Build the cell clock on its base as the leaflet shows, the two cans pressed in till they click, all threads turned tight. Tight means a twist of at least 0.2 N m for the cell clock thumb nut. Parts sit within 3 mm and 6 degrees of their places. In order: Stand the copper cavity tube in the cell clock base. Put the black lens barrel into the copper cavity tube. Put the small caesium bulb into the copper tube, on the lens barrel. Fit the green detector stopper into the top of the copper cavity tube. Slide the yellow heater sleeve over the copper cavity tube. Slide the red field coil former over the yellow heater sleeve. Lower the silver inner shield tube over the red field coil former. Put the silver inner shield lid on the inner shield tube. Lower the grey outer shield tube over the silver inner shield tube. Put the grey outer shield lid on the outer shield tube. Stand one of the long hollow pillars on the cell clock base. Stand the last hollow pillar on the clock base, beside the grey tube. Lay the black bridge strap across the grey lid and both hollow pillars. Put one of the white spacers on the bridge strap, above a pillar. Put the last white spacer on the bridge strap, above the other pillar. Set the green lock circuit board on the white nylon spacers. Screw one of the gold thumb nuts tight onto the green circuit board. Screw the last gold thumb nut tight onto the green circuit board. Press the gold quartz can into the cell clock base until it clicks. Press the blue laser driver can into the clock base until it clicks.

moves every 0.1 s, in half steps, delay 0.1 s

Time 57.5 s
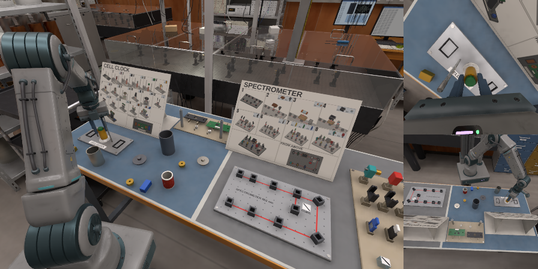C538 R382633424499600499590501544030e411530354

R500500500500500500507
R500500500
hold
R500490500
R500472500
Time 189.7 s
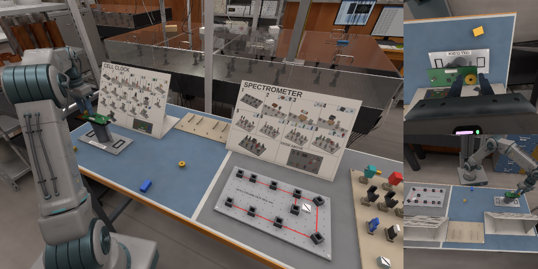C538 R372612429500600500403500524037e407544349

R498500499500472500500
hold
hold
hold
hold
R502498501500512500479
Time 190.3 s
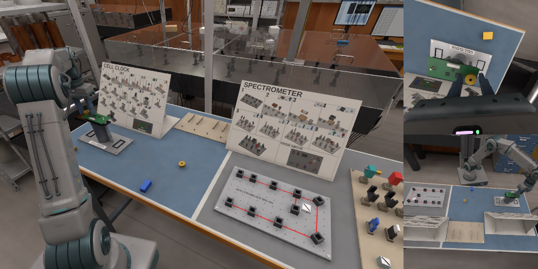C538 R372612429500600500401500512037e407544349

R502496501500528500500
R500496500500564500500
R500496500500596500500
R500496500500614500500
R500496500500618500500
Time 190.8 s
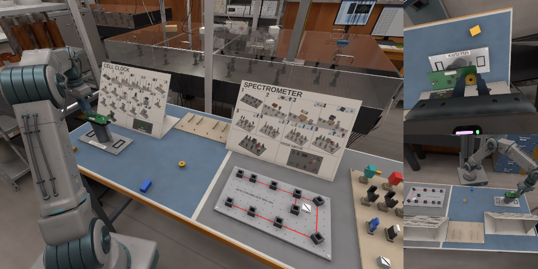C538 R372612429500600500425500567024e405544348

R500496500500618500500
R500496500500618500500
R500496500500618500500e476500491
R500496500500618500500
R501496498500616500500
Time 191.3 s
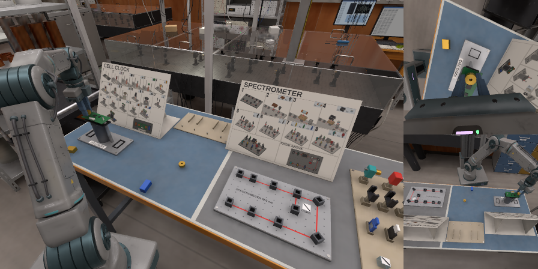C538 R372612429500600500510500600024e401544346

R501496498500616500500
R501496498500618500500
R501496498500618500500
R501496498498618499500
R501496498497618501500e476506495
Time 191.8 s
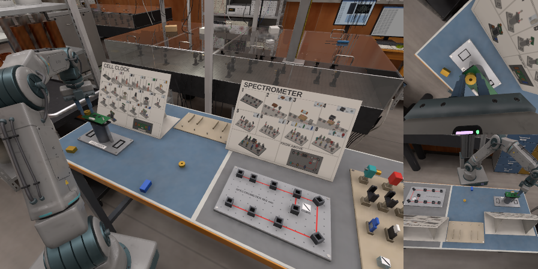C538 R372612429500600500594500533024e396545344

R500496500499618502500
R500496500500618500500
R500496500500618500500
R500496500500618500500
R500496500498618499500
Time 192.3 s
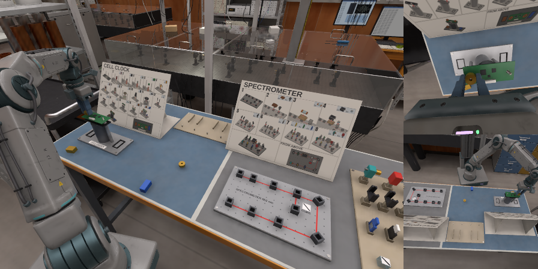C538 R372612429500600500583500444024e391546343

R500496500498618499500e471512495
R500496500498618499500
R500496500500618500500
R500498500500616500500
R500498500500618500500
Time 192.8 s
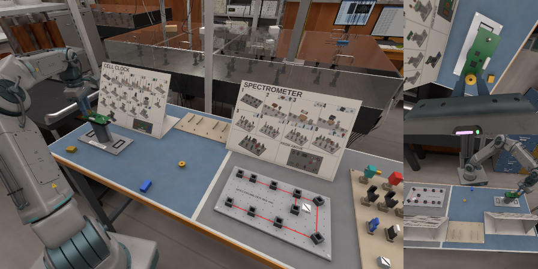C538 R372612429500600500494500400024e385548342

R500498500498618499500e470516497
R500498500498610499500
R500498500500572500500
hold
hold
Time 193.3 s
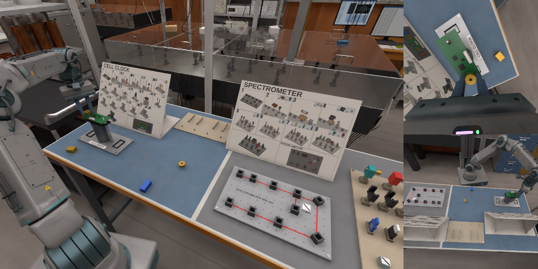C538 R372612429500600500422500438024e379551341

R500496500500500500500
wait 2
R500496500500488500513
R500498500500470500500
R501500498500436500500
R503502499500404500500
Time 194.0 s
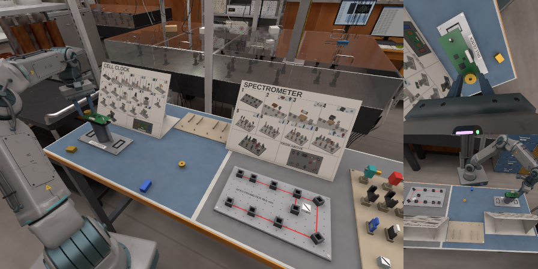C538 R372612429500600500431500428037e379551341

R500500500500386500500
R502498501502384501500e522490504
R500500500502382501500
R501500498500382500500
R500500500500382500500
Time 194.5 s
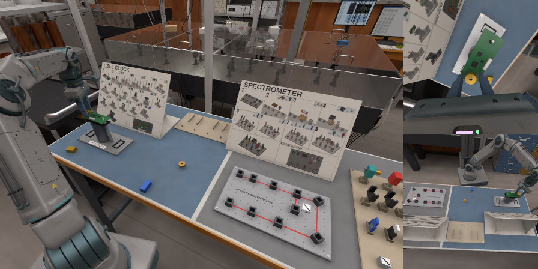C538 R372612429500600500524500403037e385548342

R500500500500382500500
R501500498500382500500
R501498498500384500500
R502500501500384500500
R500500500502382501500e516496503
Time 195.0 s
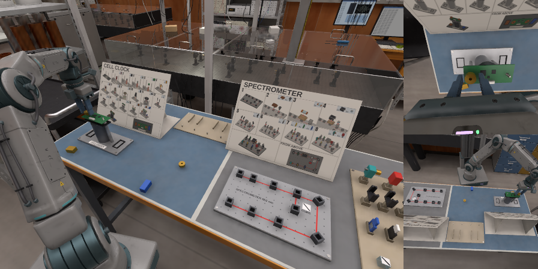C538 R372612429500600500595500470037e392546343

R500498500502382501500
R500498500500382500500
R502500501500382500500
R502502501500382500500
R501500498500384500500
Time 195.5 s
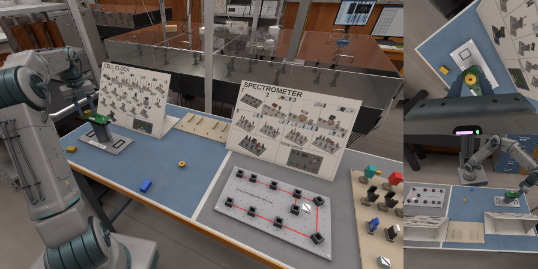C538 R372612429500600500566500575037e398545345

R500498500500384500500
R500498500500382500500
R500500500500382500500
R500500500500382500500e512498503
R500500500500382500500
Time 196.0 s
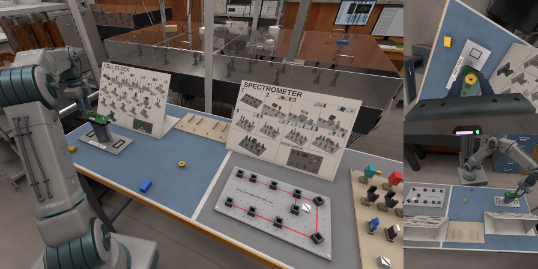C538 R372612429500600499470500595037e403544347

R500500500502382501500
R501500498502382501500
R501500498500382500500
R500500500500390500500
R501500503500430500500
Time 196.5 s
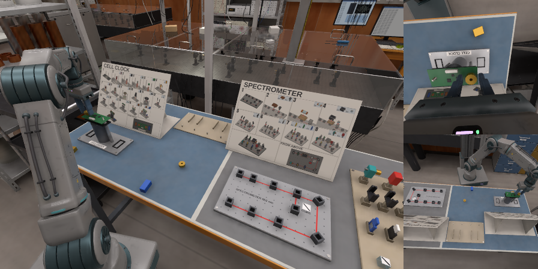C538 R372612429500600500403500524037e407544348

R502498501500472500500
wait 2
R500500500
hold
R498500499500506500479
R500500500500518500500
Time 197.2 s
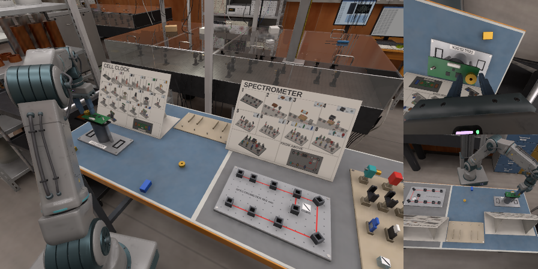C538 R372612429500600500401500512037e408544349

R500500500500544500500
R500500500500580500500
R500500500500606500500
R500500500500618500500e476500491
R500500500500618500500
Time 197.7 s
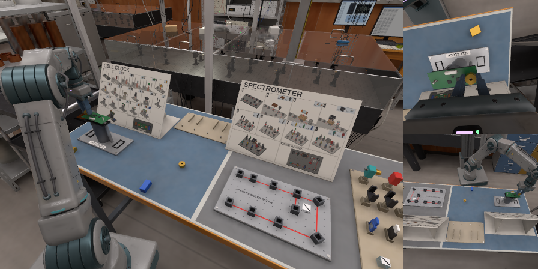C538 R372612429500600500419500558024e406544348

R500500500500618500500
R500500500500618500500
R500500500500618500500
R500500500500618500500
R500500500500618500500
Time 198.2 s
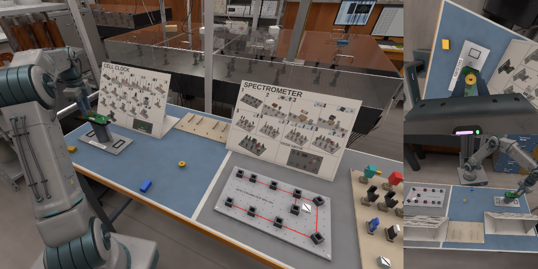C538 R372612429500600500509500600024e401544346

R500500500498618499500
R500500500498618499500e474504494
R500500500500618500500
R500500500500618500500
R500500500500616500500
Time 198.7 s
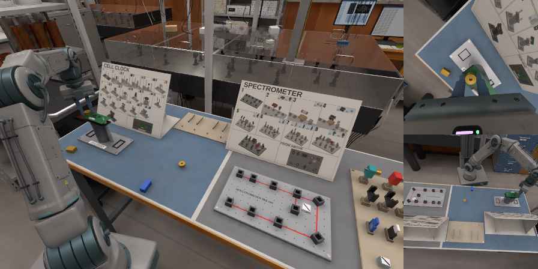C538 R372612429500600500591500543024e395545345

R500500500500616500500
R500500500500618500500
R498500499500618500500e474508494
R498500499500618500500
R498500499499618502500
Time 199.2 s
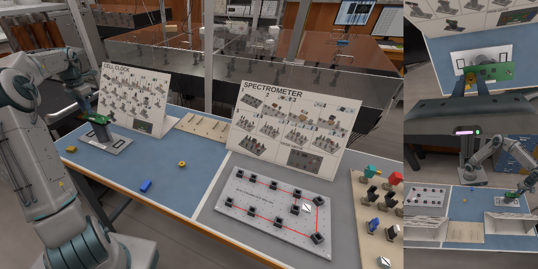C538 R372612429500600500577500436024e389547343

R498500499499618502500
R498500499497618501500e472512498
R498500499498618499500
R498500499498618499500
R498500499498616499500
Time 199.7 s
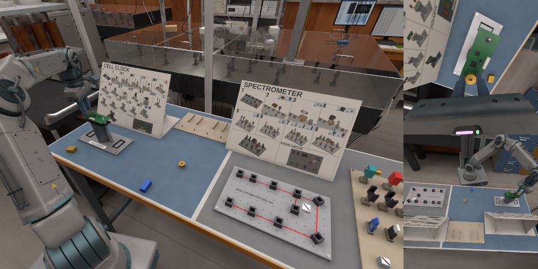C538 R372612429500600500483500401024e383549342

R498500499498616499500
R498500499500592500500
R498500499500550500500
hold
hold
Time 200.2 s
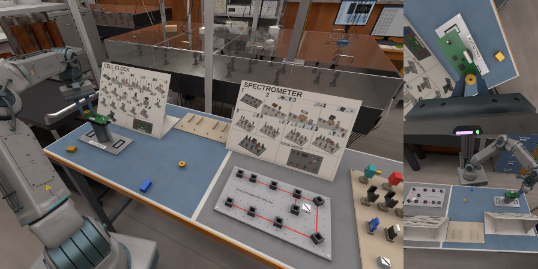C538 R372612429500600500421500438024e379551341

hold
R500500500500488500513
R500500500500470500500
R502500501500438500500e510496503
R502500501500410500500
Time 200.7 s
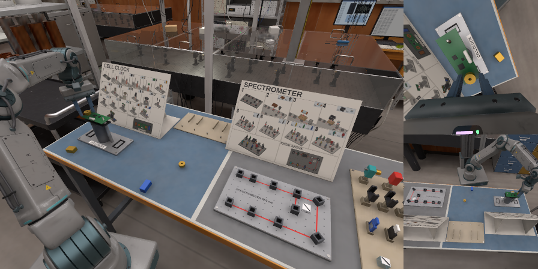C538 R372612429500600500427500431037e379551341

R500500500500394500500
R500500500502392501500
R503500499501392503500
R501500498500392500500
R500498500500390500500
